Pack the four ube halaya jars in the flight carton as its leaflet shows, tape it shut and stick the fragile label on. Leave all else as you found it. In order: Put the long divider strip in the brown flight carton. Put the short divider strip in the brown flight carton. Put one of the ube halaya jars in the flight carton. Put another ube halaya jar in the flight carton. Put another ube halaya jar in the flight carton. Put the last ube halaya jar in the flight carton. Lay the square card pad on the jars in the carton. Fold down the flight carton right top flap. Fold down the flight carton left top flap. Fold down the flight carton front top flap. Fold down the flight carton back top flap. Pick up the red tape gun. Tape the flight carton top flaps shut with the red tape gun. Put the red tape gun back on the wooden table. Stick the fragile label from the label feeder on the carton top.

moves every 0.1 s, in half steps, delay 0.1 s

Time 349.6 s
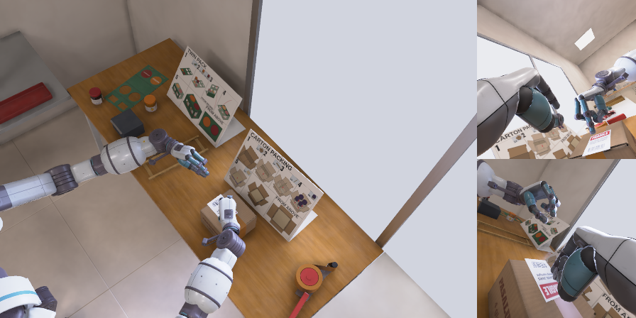C558 R503927459500585553500447585000t530555600i526560654m508554593e451896310 L480902486575542449465591524003t522459653i524425655m509446593e330923484

R501494496502500499500 L494498500t500503500i500497500
R500468473510500499500i500501500e495496466 L466486505504500507500t500506500i499494500
R498440448519500500500e488500439 L436474510509500514500t500509500i499491500
R497418432523500501500e482506426 L416464513512500517500t500511500i498489500
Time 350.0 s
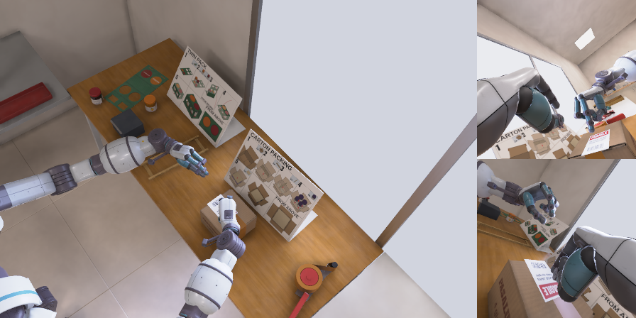C558 R504921454501581558500442581000t530554600i526559653m508554593e450895304 L474900487573547450461588526011t521464653i523420655m509446593e323922489

R494420430523500501500e479512429 L413466510512502517500t500510500i499490500
R499422433525500500500e477514436 L418466512512502517500
R502424434526498502500e474516439 L427470513509502516500
R500424435526498502500e474516447 L452482507506502511500
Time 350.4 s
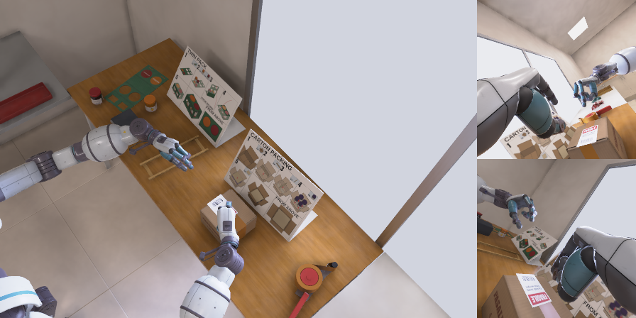C558 R503906442501572570500430572000t530554600i526559653m508554593e445897289 L459895489567559455451581533025t521473653i522410655m509446593e305916502

R499428439523498501500
R500454460515500501500
hold
hold
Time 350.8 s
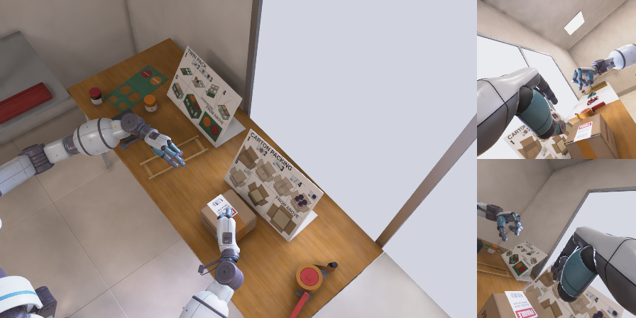C558 R502893431501562579500421562000t530554600i526559653m508554593e442899282 L454893490565562455449579535026t521474653i522410655m509446593e303915503

hold
hold
hold
hold
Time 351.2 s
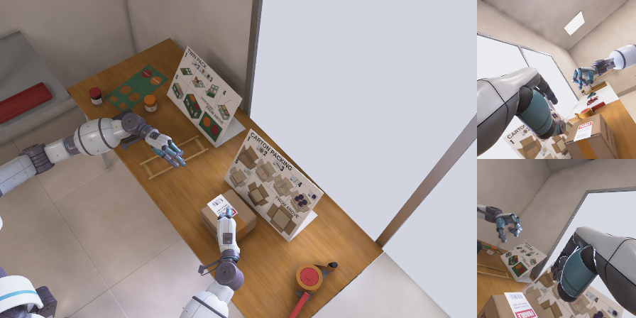C558 R502893432501562579500421562000t530554600i526559653m508554593e442899283 L454893490565562455449579535026t521474653i522410655m509446593e303915503

hold
L500500500
hold
hold
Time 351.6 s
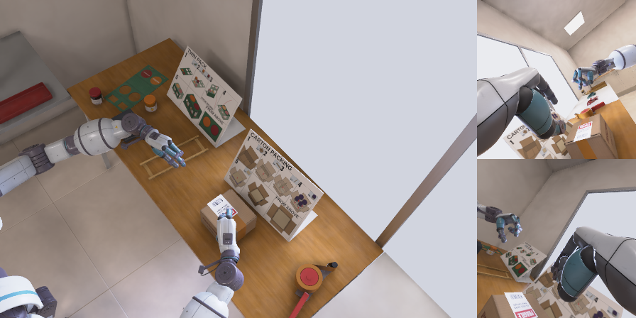C558 R502893432500562579500421562000t530554600i526559653m508554593e442899283 L454893490565562455449579535026t521474653i522410655m509446593e303915503

hold
hold
hold
hold
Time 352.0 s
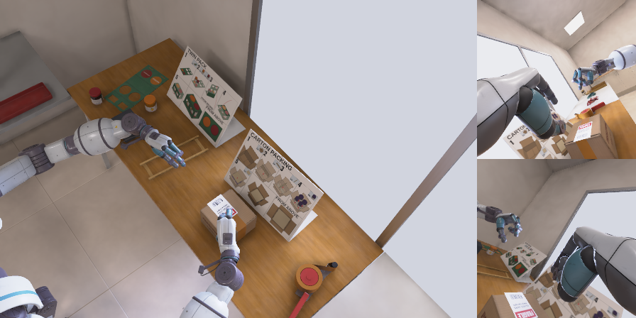C558 R502893432500562579500421562000t530554600i526559653m508554593e442899283 L454893490565562455449579535026t521474653i522410655m509446593e303915503

done
